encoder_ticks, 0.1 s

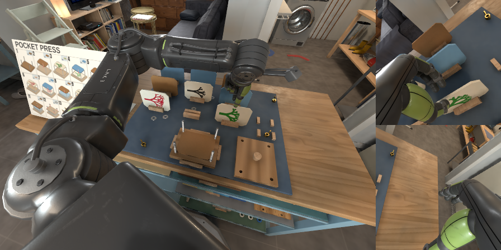R joints 114 45 -77 111 83 -97 65, 457 -159 296, 0 0 -100, 100 0 0, 96, tips 15 -12 123, 21 106 124, 4 106 125, -13 107 122, -28 104 102. L joints 97 39 -88 111 60 -96 91, 508 154 134, -1 0 -100, -93 -37 1, 20, tips 15 -30 124, 24 -65 125, 6 -64 125, -10 -40 66, -21 -39 60. Torso joints 319. Base. Head 38 50. Camera 83 47 483, 50 39 -77, 61 -79 0
3348,2555,1175,3307,2992,943,2783,96,15,-12,123,21,106,124,4,106,125,-13,107,122,-28,104,102,3150,2487,1046,3309,2736,957,3085,20,15,-30,124,24,-65,125,6,-64,125,-10,-40,66,-21,-39,60,319,0,0,2048,2476,2620

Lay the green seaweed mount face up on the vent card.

3348,2555,1174,3306,2991,944,2783,96,15,-12,123,21,106,124,4,106,125,-13,107,122,-28,104,102,3137,2487,1040,3311,2722,964,3092,20,15,-30,124,24,-65,125,6,-63,125,-10,-41,65,-21,-39,60,319,0,0,2048,2476,2620
